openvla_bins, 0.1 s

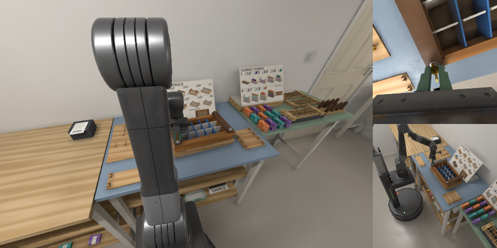R -47 75 722, 0 78 62, 100 -3 3, 14. Base. Camera 1490, 0 -78 -62

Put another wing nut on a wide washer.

128 130 129 128 128 128 1 128 128 128
